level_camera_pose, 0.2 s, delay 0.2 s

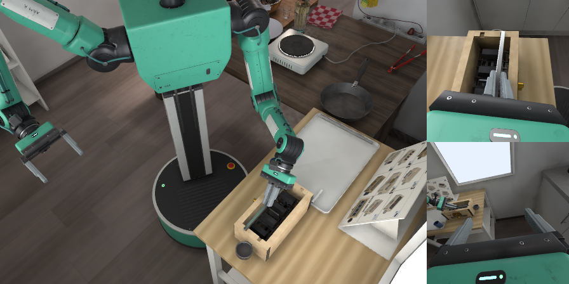R -482 816 589, 69 40 -60, -66 1 -75, 110. L 121 1118 615, -37 70 -61, -71 21 67, 9. Base. Camera 1242, -5 78 62, 100 6 0
R379704397569540440434501425110 L530780404463570439429521567009 B500500500

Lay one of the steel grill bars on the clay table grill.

L530780404461567437427519565000
